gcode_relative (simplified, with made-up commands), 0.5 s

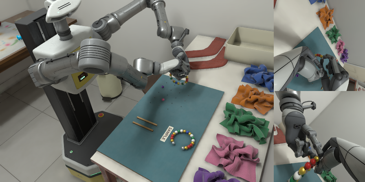R 649 130 120, 61 25 -75, 64 41 65, 0, tips 18 39 122, 19 63 124, 7 47 70, -11 45 62. L 604 138 138, 1 -100 -7, -58 -6 81, 1, tips 17 -38 134, 17 -63 135, 7 -49 68, -11 -47 60. Camera 888 -717 786, -41 64 -65, 89 45 -11

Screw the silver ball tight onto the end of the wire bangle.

T1 G91 G1 X1.0 Y1.3 Z0.8
T1 M100 (middle) 0.0 1.0 -0.5
T1 M100 (ring) -0.1 0.5 -1.1
T2 G91 G1 X-0.1 Y0.2 Z0.0 A0.0 B0.0 C0.0 S0.0
